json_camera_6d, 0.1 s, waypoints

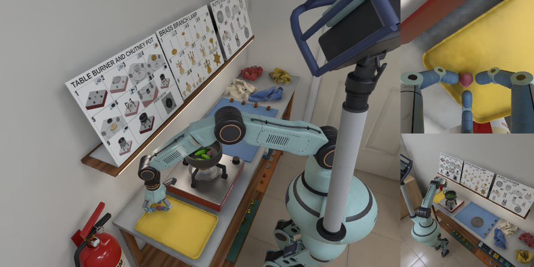R -179 324 1140, 6 78 63, 4 63 -78, 31, tips 0 -24 132, 20 11 132, -20 11 132. Base. Camera 1791, -7 -78 -62
{"arm": {"position": [-0.179, 0.324, 1.140], "rotation": [0.997, -0.073, -0.009, 0.039, 0.627, -0.778], "gripper": 0.031, "thumb": [0.000, -0.024, 0.132], "index": [0.020, 0.011, 0.132], "middle": [-0.020, 0.011, 0.132]}, "base": [0.000, 0.000, 0.000]}

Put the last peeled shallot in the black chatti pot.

{"arm": {"position": [-0.179, 0.324, 1.140], "rotation": [0.997, -0.073, -0.009, 0.039, 0.627, -0.778], "gripper": 0.033, "thumb": [0.000, -0.025, 0.132], "index": [0.021, 0.012, 0.133], "middle": [-0.021, 0.012, 0.132]}, "base": [0.000, 0.001, 0.000]}
